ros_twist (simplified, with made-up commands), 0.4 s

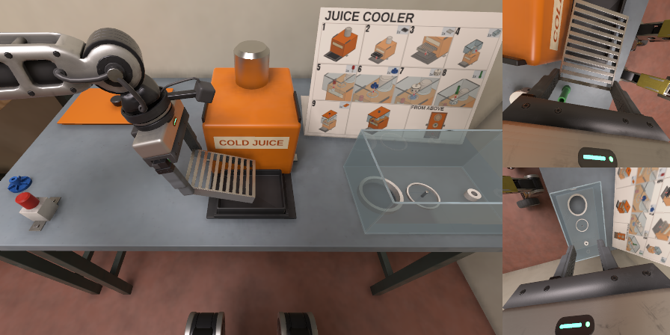R 368 -340 347, 16 0 -99, 99 2 16, 40. L 393 114 107, 0 -24 -97, -100 0 0, 93. Base. Head 0 51. Camera 116 -1 445, 63 0 -78, 0 -100 0

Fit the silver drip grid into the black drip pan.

right_twist: {linear: {x: 0.000, y: 0.000, z: 0.000}, angular: {x: 0.00, y: 0.00, z: 0.00}}
right_gripper: {position: 0.040}
left_twist: {linear: {x: 0.005, y: -0.008, z: -0.022}, angular: {x: 0.02, y: 0.01, z: 0.01}}
left_gripper: {position: 0.080}
cmd_vel: {linear: {x: 0.000, y: 0.000}, angular: {z: 0.000}}
head: {pan: 0.00, tilt: 0.00}
